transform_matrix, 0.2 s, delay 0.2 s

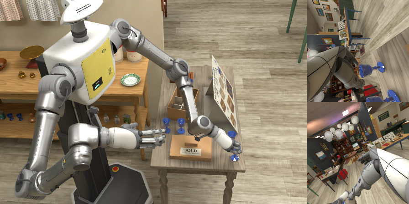R 530 -293 1410, 22 88 -43, 98 -17 14, 104, tips 9 -10 133, 25 112 135, 7 113 135, -11 113 131. L 745 196 896, 46 61 -64, -80 60 0, 34, tips 13 -16 134, 16 -86 136, 7 -47 80, -11 -43 71. Base. Camera 948 -977 2238, -37 65 -66, 89 45 -6
right matrix: -0.045 0.975 0.216 0.530 0.444 -0.174 0.879 -0.293 0.895 0.136 -0.426 1.410; gripper: 0.104; thumb: 0.009 -0.010 0.133; index: 0.025 0.112 0.135; middle: 0.007 0.113 0.135; ring: -0.011 0.113 0.131
left matrix: -0.387 -0.800 0.458 0.745 -0.515 0.600 0.612 0.196 -0.764 0.001 -0.645 0.896; gripper: 0.034; thumb: 0.013 -0.016 0.134; index: 0.016 -0.086 0.136; middle: 0.007 -0.047 0.080; ring: -0.011 -0.043 0.071
base: 0.000 0.000 0.000

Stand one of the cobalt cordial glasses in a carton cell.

right matrix: -0.045 0.976 0.215 0.530 0.444 -0.174 0.879 -0.293 0.895 0.135 -0.425 1.410
left matrix: -0.388 -0.800 0.458 0.745 -0.516 0.600 0.611 0.196 -0.764 0.001 -0.645 0.883; gripper: 0.027; thumb: 0.013 -0.019 0.134; index: 0.016 -0.077 0.136
